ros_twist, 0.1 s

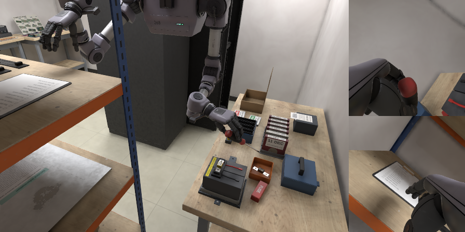R 536 -224 543, 26 -1 -97, 96 5 26, 96, tips 15 -12 123, 26 105 124, 5 106 125, -16 106 122, -40 102 103. L 371 421 208, 4 63 -77, -40 -70 -59, 25, tips 15 -27 124, 22 -67 125, 5 -66 125, -12 -42 56, -27 -39 51. Base. Camera 1144 476 755, -79 -33 -52, -39 92 0

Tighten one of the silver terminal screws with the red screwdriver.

right_twist: {linear: {x: 0.000, y: 0.000, z: 0.000}, angular: {x: 0.00, y: 0.00, z: 0.00}}
right_gripper: {position: 0.096}
right_thumb: {thumb_x: 0.000, thumb_y: 0.000, thumb_z: 0.000}
right_index: {index_x: 0.000, index_y: 0.000, index_z: 0.000}
right_middle: {middle_x: 0.000, middle_y: 0.000, middle_z: 0.000}
right_ring: {ring_x: 0.000, ring_y: 0.000, ring_z: 0.000}
right_little: {little_x: 0.000, little_y: 0.000, little_z: 0.000}
left_twist: {linear: {x: 0.157, y: 0.000, z: 0.159}, angular: {x: -0.63, y: -1.33, z: 1.17}}
left_gripper: {position: 0.010}
left_thumb: {thumb_x: 0.000, thumb_y: 0.000, thumb_z: 0.000}
left_index: {index_x: 0.000, index_y: 0.000, index_z: 0.000}
left_middle: {middle_x: 0.000, middle_y: 0.000, middle_z: 0.000}
left_ring: {ring_x: 0.000, ring_y: 0.000, ring_z: 0.000}
left_little: {little_x: 0.000, little_y: 0.000, little_z: 0.000}
cmd_vel: {linear: {x: 0.000, y: 0.000}, angular: {z: 0.00}}
